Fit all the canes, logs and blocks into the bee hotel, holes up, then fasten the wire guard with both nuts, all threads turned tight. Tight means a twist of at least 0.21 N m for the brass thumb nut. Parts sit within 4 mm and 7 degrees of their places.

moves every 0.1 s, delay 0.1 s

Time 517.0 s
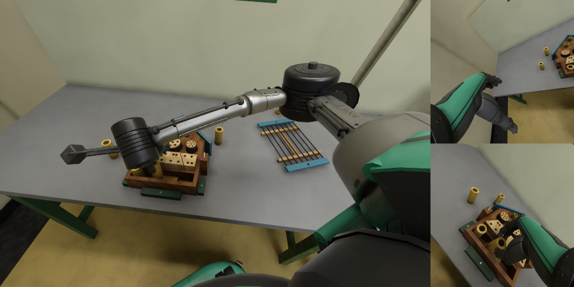C548 R461597321499600501476498597023t515528624i524566625m506567625r490543556l478542551e546543329 L384525275500600500531500405096t515512623i521394624m504394625r487393622l472396602e381525182 E472543

hold
hold
R500500500
Rt500509498i499497499m500495499
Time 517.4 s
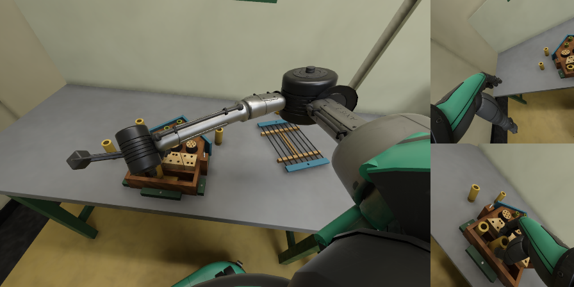C547 R461600321499600501476498597023t515528624i524565625m506567625r490543556l478542551e546544329 L384525275500600500531500405096t515512623i521394624m504394625r487393622l472396602e381525182 E472543

Rt500508498m500496499
hold
R500499500
R500495500
R500489500
R500481500e500489502
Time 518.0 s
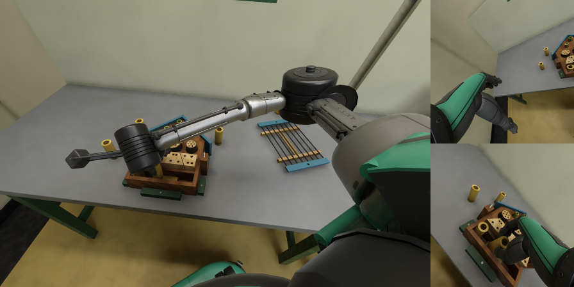C548 R461599321499600501476499597023t515528624i523565625m506567625r490543556l478542551e546544329 L384525275500600500531500405096t515512623i521394624m504394625r487393622l472396602e381525182 E472543

R500477500
R500481500
R500489500
R500494500
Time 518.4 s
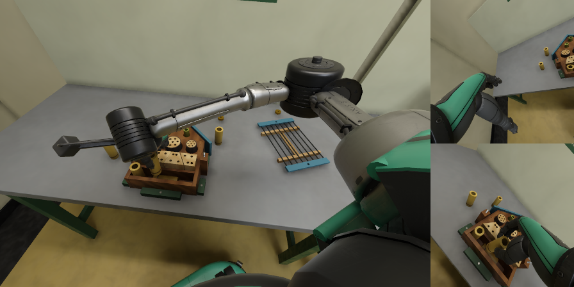C548 R461591321499600501476498597023t515528624i523565625m506567625r490543556l478542551e546540330 L384525275500600500531500405096t515512623i521394624m504394625r487393622l472396602e381525182 E472543

hold
R500498500
hold
hold
